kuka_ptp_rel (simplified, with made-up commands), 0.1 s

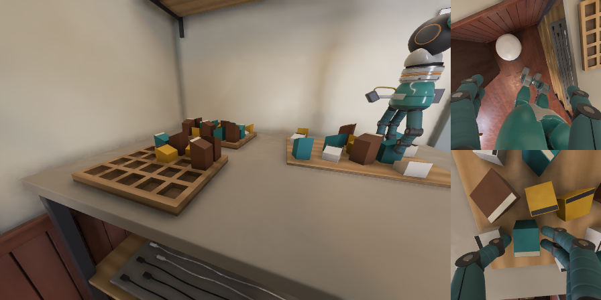R joints 83 122 -88 101 -70 63 -136, 331 -599 860, 0 -1 -100, 65 -76 1, 46, tips 0 -32 146, 12 31 147, -12 31 147. L joints 125 91 -59 136 -51 100 11, 300 220 1074, 1 0 -100, 38 -93 0, 126, tips 0 75 145, 12 -74 147, -12 -74 147. Torso joints 409. Base. Head -26 20. Camera 183 -41 978, 85 -41 -34, -44 -90 0

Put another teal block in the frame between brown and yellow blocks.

R: GRIP(34.3)
